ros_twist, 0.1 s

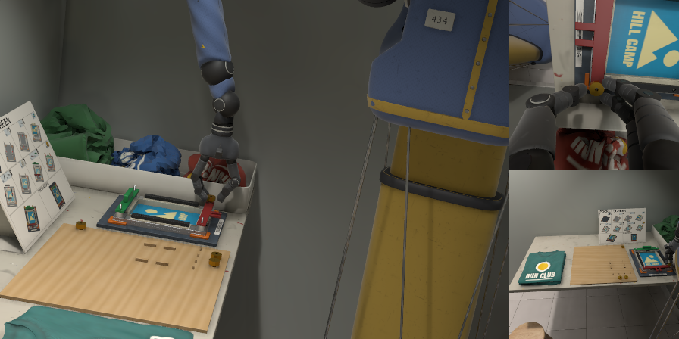R 21 -604 75, 0 0 -100, 33 -95 0, 24, tips 0 -24 177, 15 23 178, -15 22 179. Camera 2032 233 803, -90 -33 -28, -38 91 15

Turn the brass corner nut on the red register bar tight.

twist: {linear: {x: 0.000, y: 0.000, z: 0.000}, angular: {x: 0.00, y: 0.01, z: 1.71}}
gripper: {position: 0.024}
thumb: {thumb_x: 0.000, thumb_y: 0.000, thumb_z: 0.000}
index: {index_x: 0.000, index_y: 0.000, index_z: 0.000}
middle: {middle_x: 0.000, middle_y: 0.000, middle_z: 0.000}
